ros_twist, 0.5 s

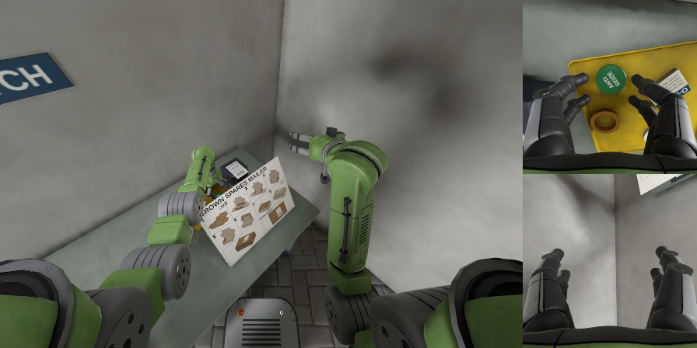R 542 -168 466, 88 0 -47, 0 100 0, 126, tips 18 -74 147, 18 74 146, -18 74 147, -18 -74 147. L 628 229 50, -6 -6 -100, -73 68 0, 61, tips 18 38 147, 18 -38 146, -18 -38 147, -18 38 147. Base. Head 0 50. Camera 111 0 816, 64 0 -77, 0 -100 0

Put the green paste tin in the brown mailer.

right_twist: {linear: {x: 0.000, y: 0.000, z: 0.000}, angular: {x: 0.00, y: 0.00, z: 0.00}}
right_gripper: {position: 0.126}
right_thumb: {thumb_x: 0.000, thumb_y: 0.000, thumb_z: 0.000}
right_index: {index_x: 0.000, index_y: 0.000, index_z: 0.000}
right_middle: {middle_x: 0.000, middle_y: 0.000, middle_z: 0.000}
right_ring: {ring_x: 0.000, ring_y: 0.000, ring_z: 0.000}
left_twist: {linear: {x: -0.006, y: 0.000, z: -0.053}, angular: {x: -0.01, y: 0.02, z: -0.03}}
left_gripper: {position: 0.037}
left_thumb: {thumb_x: 0.000, thumb_y: -0.027, thumb_z: -0.001}
left_index: {index_x: 0.000, index_y: 0.027, index_z: 0.000}
left_middle: {middle_x: 0.000, middle_y: 0.027, middle_z: 0.000}
left_ring: {ring_x: 0.000, ring_y: -0.027, ring_z: 0.000}
cmd_vel: {linear: {x: 0.000, y: 0.000}, angular: {z: 0.000}}
head: {pan: 0.00, tilt: 0.00}
